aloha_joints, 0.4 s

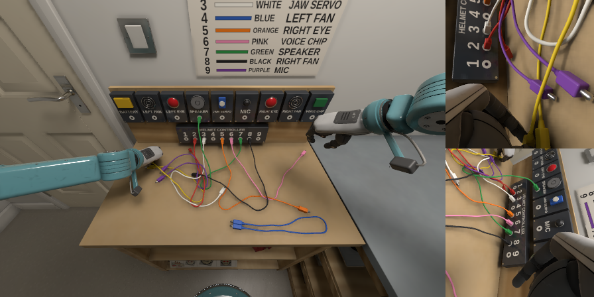R joints 113 75 -94 129 75 -57 -4, 491 -271 195, 34 -24 -91, 57 82 0, 12, tips 15 28 124, 16 66 125, 6 43 74. L joints 85 58 -101 113 17 -54 33, 571 286 19, 40 47 -79, -76 65 0, 0, tips 14 -38 124, 16 -58 125, 6 -36 72. Torso joints 238. Base. Head 0 46. Camera 178 0 493, 70 0 -72, 0 -100 0
[1.484, 1.009, -1.762, 1.969, 0.304, -0.934, 0.571, 0.00, 0.014, -0.038, 0.124, 0.016, -0.058, 0.125, 0.006, -0.036, 0.072, 1.966, 1.314, -1.634, 2.253, 1.305, -0.986, -0.064, 0.12, 0.015, 0.028, 0.124, 0.016, 0.066, 0.125, 0.006, 0.043, 0.074, 0.238, 0.000, 0.000, 0.000, 0.000, 0.801]

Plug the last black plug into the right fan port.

[1.582, 1.059, -1.739, 2.203, 0.392, -1.305, 0.700, 0.00, 0.018, -0.062, 0.112, 0.021, -0.033, 0.113, 0.005, -0.036, 0.072, 1.963, 1.314, -1.636, 2.252, 1.302, -0.984, -0.064, 0.12, 0.015, 0.028, 0.124, 0.015, 0.066, 0.125, 0.006, 0.043, 0.074, 0.239, 0.000, 0.000, 0.000, 0.002, 0.801]
